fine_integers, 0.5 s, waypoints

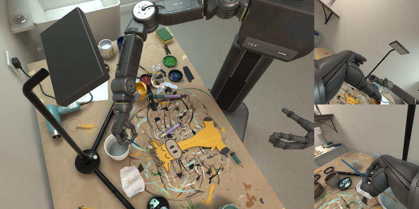R 635 -354 182, 34 73 -59, 91 -41 2, 0, tips 15 31 91, 16 44 92, 5 38 54, -9 35 48, -18 35 44. L 495 36 396, -21 -97 -9, -97 22 -11, 81, tips 13 10 103, 18 -89 104, 3 -89 105, -11 -90 102, -24 -88 86. Camera 857 -205 917, -47 -15 -87, -37 93 4
63497,-35354,18216,-20494,-13329,-10486,0,1511,3097,9074,1623,4403,9164,550,3756,5384,-880,3512,4835,-1826,3479,4397,49498,3640,39570,10408,-14524,10922,8060,1264,1030,10332,1775,-8898,10427,333,-8947,10526,-1056,-9014,10209,-2362,-8788,8574

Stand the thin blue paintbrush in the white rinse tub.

66925,-36451,17854,-20820,-11398,-11274,37,1614,3482,8916,1674,4055,8974,547,3706,5453,-895,3527,4828,-1785,3433,4424,49487,3646,39572,10391,-14528,10934,8060,1264,1030,10332,1775,-8898,10428,333,-8947,10526,-1057,-9014,10209,-2362,-8788,8574
